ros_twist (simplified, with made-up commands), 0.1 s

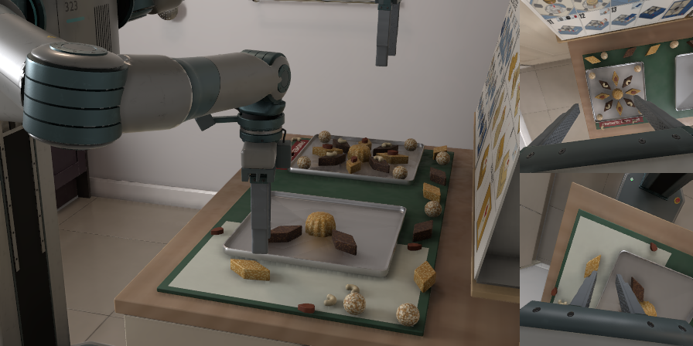R 518 -179 53, 0 1 -100, -23 97 0, 44. L 615 429 244, 0 0 -100, 0 -100 0, 128. Base. Camera 815 -1118 518, -29 90 -34, 95 31 0

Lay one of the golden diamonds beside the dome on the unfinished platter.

right_twist: {linear: {x: -0.006, y: -0.060, z: -0.012}, angular: {x: 0.01, y: -0.01, z: -0.14}}
right_gripper: {position: 0.044}
left_twist: {linear: {x: -0.001, y: -0.003, z: 0.002}, angular: {x: 0.00, y: 0.00, z: 0.00}}
left_gripper: {position: 0.128}
cmd_vel: {linear: {x: 0.000, y: 0.000}, angular: {z: 0.00}}
